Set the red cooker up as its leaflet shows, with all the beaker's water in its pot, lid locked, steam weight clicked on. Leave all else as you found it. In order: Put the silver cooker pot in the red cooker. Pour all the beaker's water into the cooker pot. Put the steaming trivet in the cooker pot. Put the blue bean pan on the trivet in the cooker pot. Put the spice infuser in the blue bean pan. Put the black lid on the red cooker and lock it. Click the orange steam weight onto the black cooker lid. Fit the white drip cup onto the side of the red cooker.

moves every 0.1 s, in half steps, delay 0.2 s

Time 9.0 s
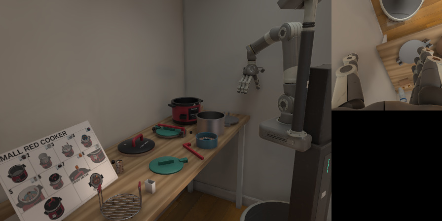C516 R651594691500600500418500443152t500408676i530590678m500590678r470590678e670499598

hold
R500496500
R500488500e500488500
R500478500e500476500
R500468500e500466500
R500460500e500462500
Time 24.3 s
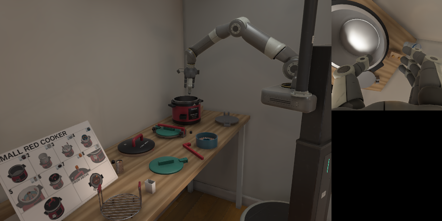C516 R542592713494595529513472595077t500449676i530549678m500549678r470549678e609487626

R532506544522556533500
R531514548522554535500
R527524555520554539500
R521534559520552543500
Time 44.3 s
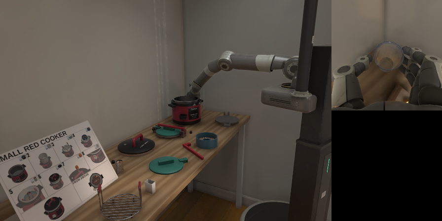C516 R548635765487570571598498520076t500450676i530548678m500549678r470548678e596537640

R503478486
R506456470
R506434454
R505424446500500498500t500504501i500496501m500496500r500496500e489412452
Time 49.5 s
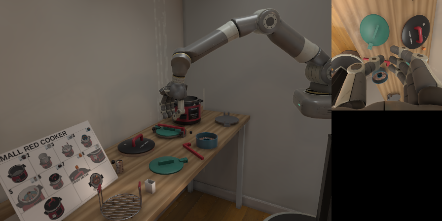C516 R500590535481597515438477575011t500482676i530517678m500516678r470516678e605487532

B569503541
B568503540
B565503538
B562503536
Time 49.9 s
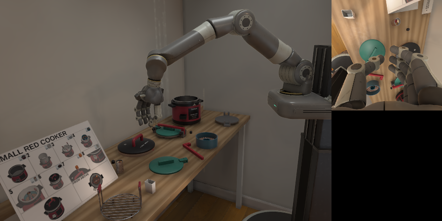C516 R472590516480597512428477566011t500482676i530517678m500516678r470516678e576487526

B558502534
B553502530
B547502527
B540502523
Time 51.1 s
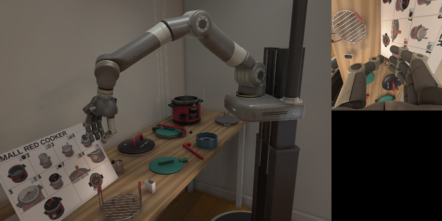C516 R431590478478597508416477549011t500482676i530517678m500516678r470516678e531487510

hold
hold
hold
hold
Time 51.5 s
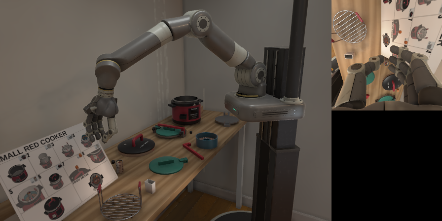C516 R431590478478597508416477549011t500482676i530517678m500516678r470516678e531487510

R509510483500488494500 B500500500
R520522465501476488500
R527542446501466484500
R533556434501460482500
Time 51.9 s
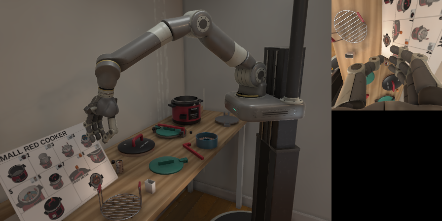C516 R432591476479598507414478546011t500482676i530517678m500517678r470516678e531487510

R540564428499456482500
R542566424497458482500
R542560426497466484500
R541552434497474488500
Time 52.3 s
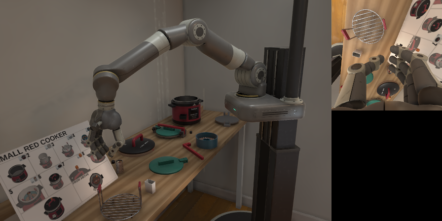C516 R440602462490599503402490519011t500482676i530517678m500517678r470516678e526496506

R531534450498482494500
R520518467498492498500
R511508483498498498500
R506504494
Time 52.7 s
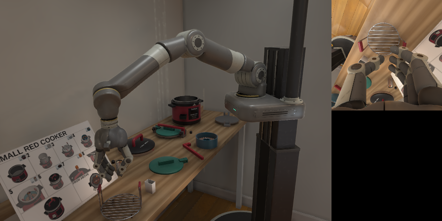C516 R449613448499600501400499498011t500482676i530517678m500517678r470516678e524506500

R500500498498500500500
hold
hold
hold
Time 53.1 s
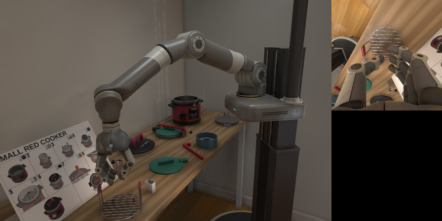C516 R450615445500600500400500496011t500482676i530517678m500517678r470516678e524507499

R502520498500498500500
R502540496
R502560494
R502568494500498500500
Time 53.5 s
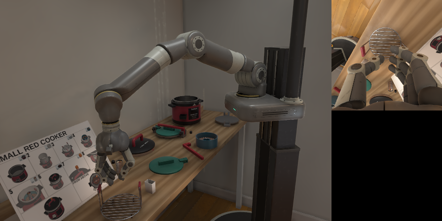C516 R450616445500600500400500496011t500482676i530517678m500517678r470516678e524508499

R502566496
R500556498
R500542500
R500530500
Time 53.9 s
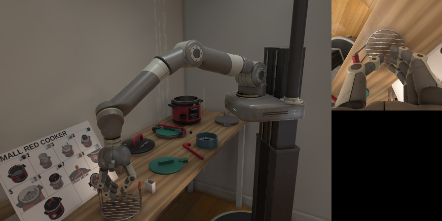C516 R451630444500600500400500495011t500482676i530517678m500517678r470516678e521517497

R500522500
R502518500t500496500i500504500m500504500r500504500
R500510500t500491500i500508500m500508500r500508500
R500506502t500492500
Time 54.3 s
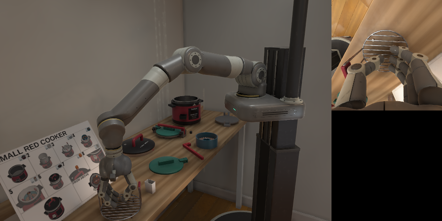C516 R451638444500600500400500495011t500482676i530517678m500517678r470516678e520522496

Rt500494500m500506500
Rt500493501m500509501
Rt500492501m500510501r500501500
Rt500491501m500512501
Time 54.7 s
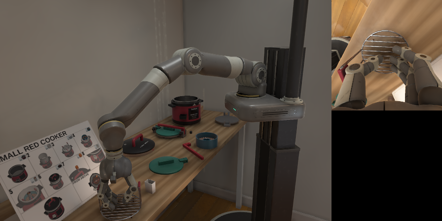C516 R451639444500600500400500495016t500479675i530523678m500518677r470523678e520522496

Rt500490501m500514501
Rt500489501m500515501
Rt500488501m500517502
Rt500487501m500519502
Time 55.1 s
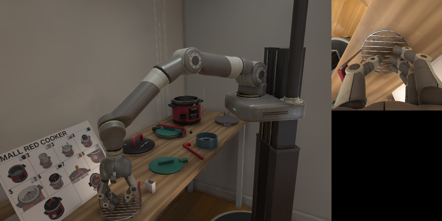C516 R451639444500600500400500495015t500478675i530524678m500517677r470525678e520522496

Rt500486501m500521502
Rt500485501m500522502
Rm500524502
Rt500484501m500525502
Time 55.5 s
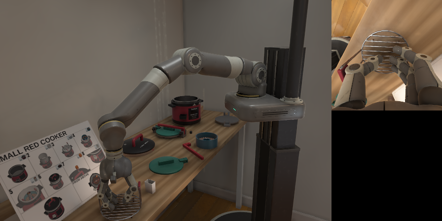C516 R451639444500600500400500495016t500478676i530524678m500517677r470525678e520522496

Rt500483500m500526501
Rt500482500m500528501
Rt500481501m500529501
R500498500t500479501m500531501
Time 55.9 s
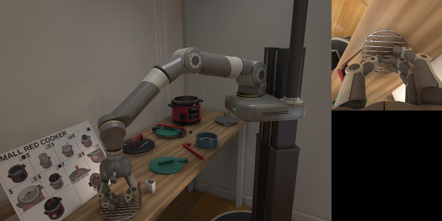C516 R451639444500600500400500495016t500478675i530524678m500517677r470525678e520522496

R500480500t500478501m500533501
R502454504t500477501m500534501
R509432522500502500500t500476501m500536501
R516424545500506500500t500475501m500537500
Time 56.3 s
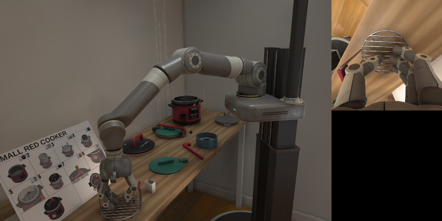C516 R451638444500600500400500495016t500478675i530524678m500517677r470525678e520521496

R526426571500512500500t500474500m500539500
R533434592500518498500t500474500m500540499
R537442602500522498500
R538448604502524498500
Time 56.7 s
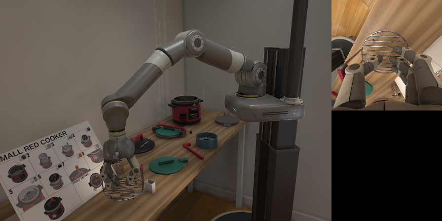C516 R454623453499600500400499499016t500477676i530524678m500517677r470525678e524503502

R538454606502526498500
R538460608502528498500e535432560
R540464610500530498500e537440558
R538466612500530498500e541444552
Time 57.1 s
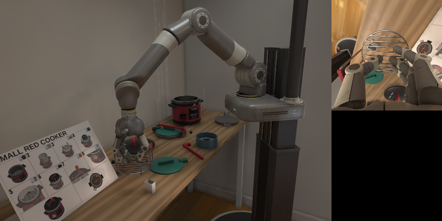C516 R462611476499600500402499518015t500478675i530524678m500516676r470525678e532483515

R538468612502530498500e543450548
R538472610502532498500
R538476612502534498500
R538476614500534498500m500542501
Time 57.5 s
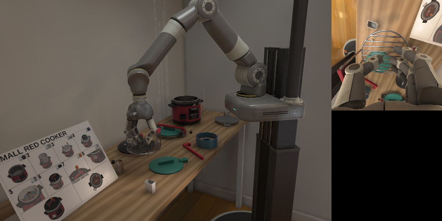C516 R470604498499600499407500537015t500478675i530524678m500516676r470525678e541470528

R538478614500534500500
R538480612502534500500
R538482612502536498500
R538484612500536498500m500540499
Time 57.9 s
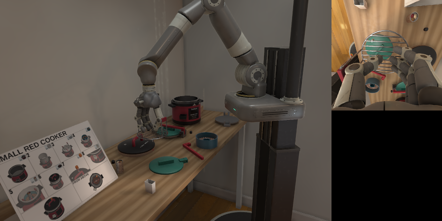C516 R479598526499600499422500562017t500478675i530524678m500518678r470525678e551462537

R536486614500536498500
R536486614502536498500
R538486614502538498500m500540499
R538488614502538500500
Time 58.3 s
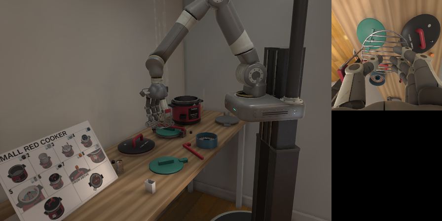C516 R486595548499600499439500579017t500478675i530524678m500518678r470525678e558457545

R538488616502538500500
R538490616500538500500
R538492614500538500500
R538492614502538498500
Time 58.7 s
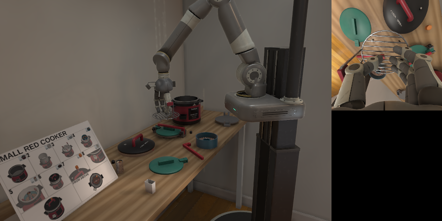C516 R495593574500600500465500594016t500478675i530524678m500517677r470525678e563455551

R536492614502538498500
R536492614502538500500m500541500
R538494614502540500500
R538496614500540500500
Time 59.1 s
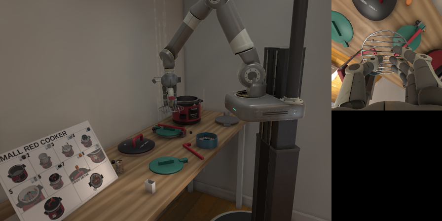C516 R504591603500600500498500600016t500478675i530524678m500517677r470525678e563456558

R538496614500538500500
R538496616502540500500m500541500
R538496614502540500500
R538496612502540500500
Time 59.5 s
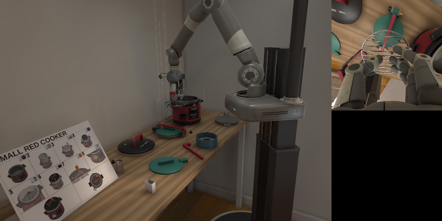C516 R512589628500600499528501596016t500478675i530524678m500517677r470525678e559459567

R538498614502540500500
R538498614500542500500
R538498614500542500500e487540567
R538498614502540500500
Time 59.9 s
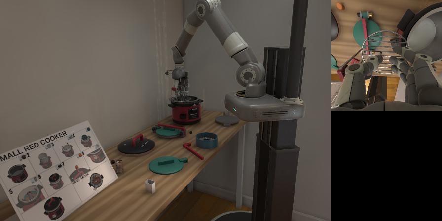C516 R521589654500600500556500583016t500478675i530524678m500517677r470525678e554466578

R538498608502540500500
R535498598502536500500
R528498575502528500500
R519498549502520502500
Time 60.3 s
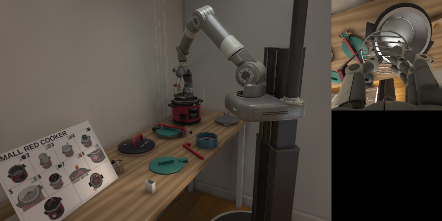C516 R529589679500600499580500560016t500478675i530524678m500517677r470525678e551477594

R509498524502510502500
R504496508
R500498502502500500500
hold
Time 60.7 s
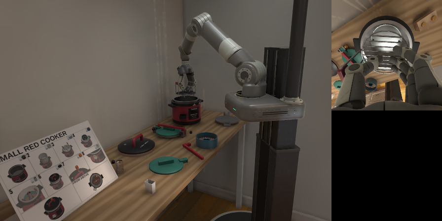C516 R533588691500600499588501547016t500478675i530524678m500517677r470525678e551483602

hold
hold
R498522502500500498500t500473500
R496548504
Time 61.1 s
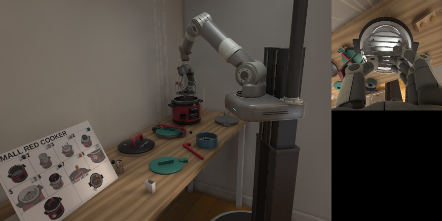C516 R533588692500600500588500547016t500478675i530524678m500517677r470525678e551483601

R496570504
R498582502
R502590498
R502588498
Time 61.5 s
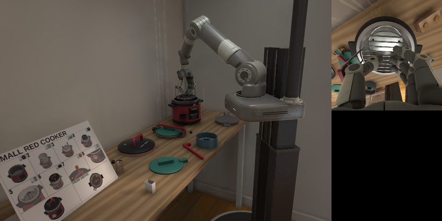C516 R533598693501600500588499547016t500478675i530524678m500517677r470525678e548488604

R500576498
R500560500
R502538500
R500524498t500491502i500495500m500517503r500495500
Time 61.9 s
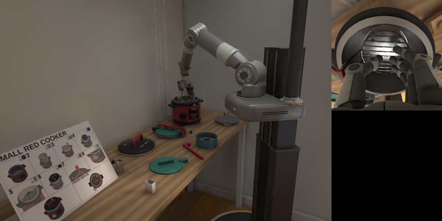C516 R533617692501600499588500547016t500478675i530524678m500517677r470525678e545496609

R500512498t500500501m500504502
R500506500t500503501i500495500m500500501r500495500
Rt500501500i500499500m500499500r500499500
Rt500511496i500494498m500492498r500494498
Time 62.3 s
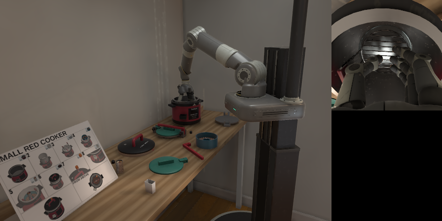C516 R533623692501600500588499547018t500477676i530521678m500519678r470522678e545500611

Rt500520491i500489496m500488495r500489496
R500498498t500520491i500489496m500488496r500489496
Rt500497502i500502501m500502501r500502501
Rt500489505i500505503m500506502r500505503
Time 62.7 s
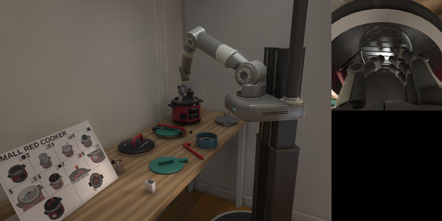C516 R533624693501600500588499547003t500486673i530515677m500513677r470515677e545500611

R500496500i500506503m500505502
R500476500
R500450500
R500424498
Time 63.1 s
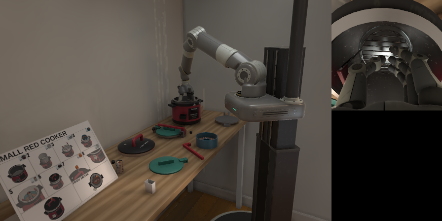C516 R533623692501600500588499547008t500484675i530516678m500515678r470516678e545500611

R500408496
R503406482
R504414460498504498500t500496500i500505500m500505500r500505500
R508442421498510498500t500492500i500508500m500508500r500508500
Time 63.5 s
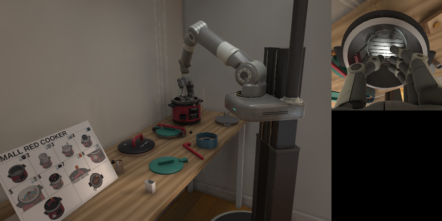C516 R533608692501600500588499547011t500481676i530516678m500516678r470516678e546491606

R510472387498518496500
R513492373496528494500
R513504371496536494500
R513518373496542492500e500464426
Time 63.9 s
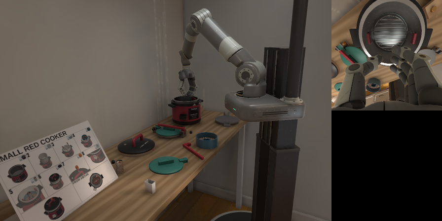C516 R534595680501600500591499542021t500477676i530521678m500521678r470521678e548477592

R513528373493550490500
R514538377495556488500
R512546379495558486500
R510554381497558486500
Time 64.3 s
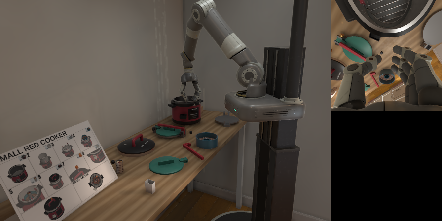C516 R537597651505600497599496514027t500474676i530524678m500524678r470524678e549468574

R508560385497556488500
R506562390499552488500
R504562392499546488500
R500562394499538490500
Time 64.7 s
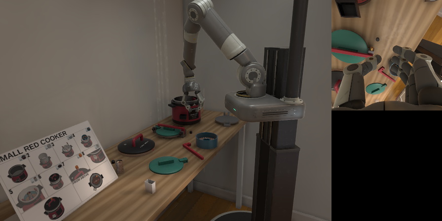C516 R540610621511599490593486465027t500474676i530524678m500524678r470524678e542469561

R499556402500528492500
R500540426500516496500e483514473
R499526452500508498500e493504486
R499512476e498502494
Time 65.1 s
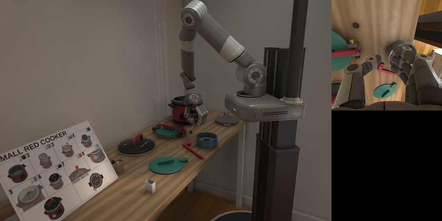C516 R541623598516598487577480439027t500474676i530524678m500524678r470524678e533475549

R497504490e500502498
Re500500502
R500500500
hold
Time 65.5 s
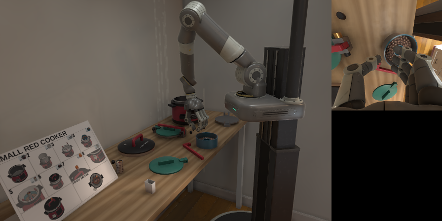C516 R541627591516598487574479436027t500474676i530524678m500524678r470524678e532476547

hold
R502516500
R502534500
R502542502
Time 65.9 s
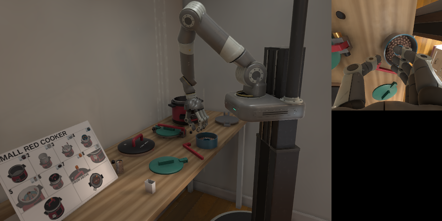C516 R541627591516598486574479437027t500474676i530524678m500524678r470524678e532476547

R502540502
R502532500500502502500
R500522500
R500510500
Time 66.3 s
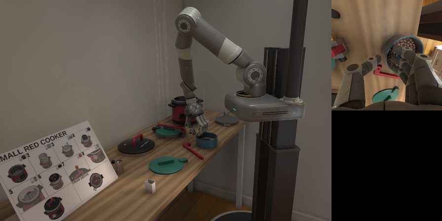C516 R541635591516598486574479437027t500474676i530524678m500524678r470524678e527482552

hold
hold
Rt500504500i500496500m500495500r500496500
Ri500495500r500495500
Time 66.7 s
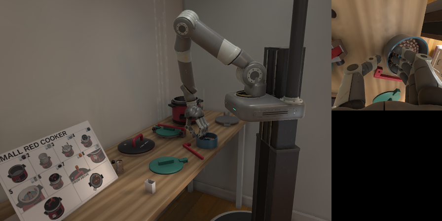C516 R541638591516598486574479436027t500474676i530524678m500524678r470524678e525484554

Rt500504500m500495500r500495500
Rt500504500i500495500m500494500r500495500
Rt500504500i500495500m500495500r500495500
Rt500504500i500495500m500494500r500495500
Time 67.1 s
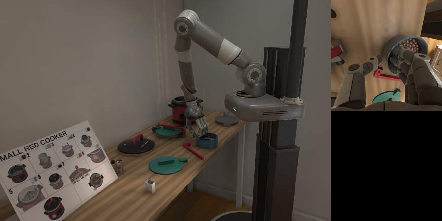C516 R541638591515598486574479436020t500477676i530520678m500520678r470520678e525484554

Rt500504500i500495500m500494500r500494500
Rt500504500i500495500m500494500r500494500
Rt500499500i500499500m500494500r500499500
Rt500504499i500497499m500497499r500496499
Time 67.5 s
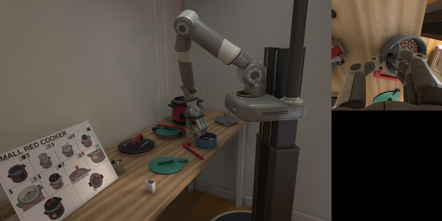C516 R541638591515598486574479436009t500481676i530516678m500513678r470515678e525484554

Rt500516493i500491496m500493496r500491496
Rt500526487i500486494m500489494r500485493
Rt500529485i500484493m500488494r500483492
Ri500483493
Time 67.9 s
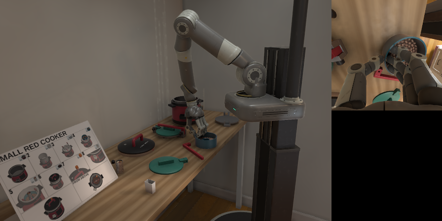C516 R541638591515598486574479436004t500481676i530514678m500508678r470514679e525484554

Rt500527486m500491496r500483493
hold
hold
R498482500492500492500
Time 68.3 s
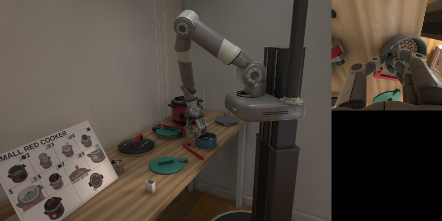C516 R541638591515598486574479436000t500484675i530514678m500504676r470513678e525484554

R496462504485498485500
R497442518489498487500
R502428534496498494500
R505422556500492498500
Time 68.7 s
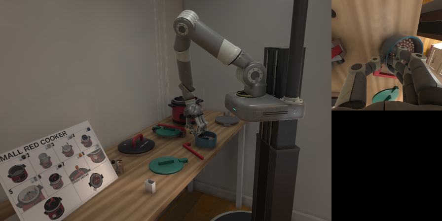C516 R541634591521596481573472438000t500484674i530514678m500505676r470514679e525484552

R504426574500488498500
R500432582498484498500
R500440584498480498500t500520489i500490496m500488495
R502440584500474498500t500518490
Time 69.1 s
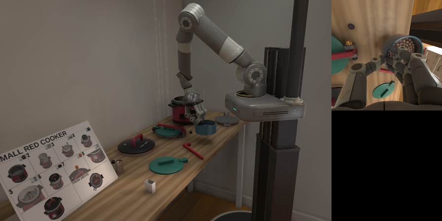C516 R542620600523595482575470441000t500485674i530514678m500505676r470514679e531477552

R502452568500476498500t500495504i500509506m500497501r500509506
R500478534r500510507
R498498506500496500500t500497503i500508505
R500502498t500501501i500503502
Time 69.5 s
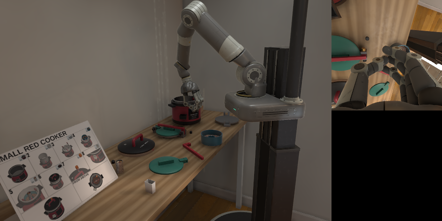C516 R542605620527595485584469456000t500493672i530499673m500510678r470498672e535474557

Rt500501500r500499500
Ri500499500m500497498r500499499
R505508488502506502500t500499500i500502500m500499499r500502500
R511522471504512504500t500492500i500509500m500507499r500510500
